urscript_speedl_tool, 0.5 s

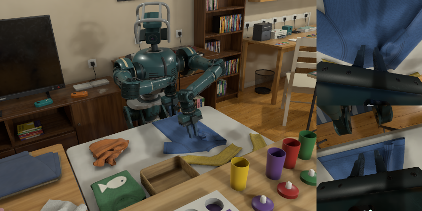R 49 703 1381, 8 100 4, 87 -9 49, 25. L 136 698 1129, 17 98 -6, 87 -12 47, 20. Base. Camera 1496, -2 42 91, 100 6 0

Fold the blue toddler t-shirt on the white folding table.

speedl(in_tool([-0.024, -0.085, -0.058, 0.08, 0.00, 0.00]), a=5) # right
rq_move(179) # right
speedl(in_tool([0.014, 0.007, -0.050, 0.12, 0.03, -0.01]), a=5) # left
rq_move(190) # left
set_base([0.000, 0.000, 0.000])
